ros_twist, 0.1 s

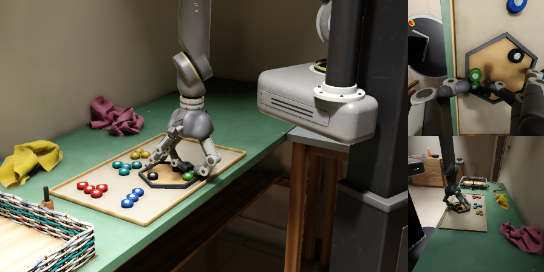R 377 181 27, 3 1 -100, 92 39 3, 21, tips 0 -24 158, 30 109 169, 0 20 160, -30 111 168. Camera -652 875 589, 76 -54 -35, -58 -81 0

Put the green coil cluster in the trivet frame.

twist: {linear: {x: 0.048, y: 0.101, z: 0.074}, angular: {x: 0.07, y: -0.03, z: 0.62}}
gripper: {position: 0.024}
thumb: {thumb_x: 0.000, thumb_y: 0.010, thumb_z: 0.000}
index: {index_x: 0.000, index_y: 0.056, index_z: -0.035}
middle: {middle_x: 0.000, middle_y: 0.018, middle_z: 0.001}
ring: {ring_x: 0.000, ring_y: 0.076, ring_z: -0.047}
